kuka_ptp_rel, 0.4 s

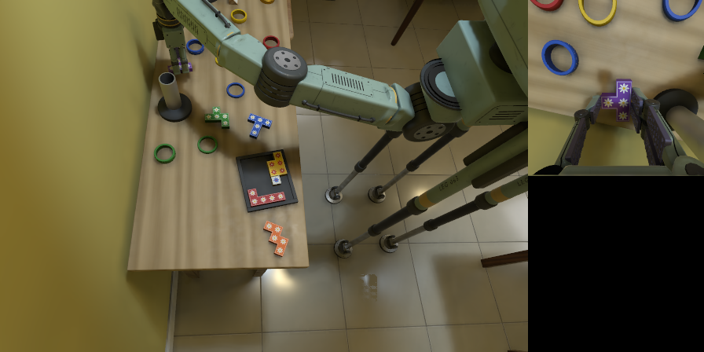R joints 2 102 99 52 -105 -90 -64, 826 -310 59, 1 0 -100, -20 98 0, 46. Torso joints 606. Base. Camera 699 395 809, -12 -39 -91, -99 9 9

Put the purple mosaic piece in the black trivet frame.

PTP_REL {A1 -11.94, A2 2.82, A3 -3.48, A4 20.28, A5 -1.22, A6 1.15, A7 21.82}
GRIP(36.7)
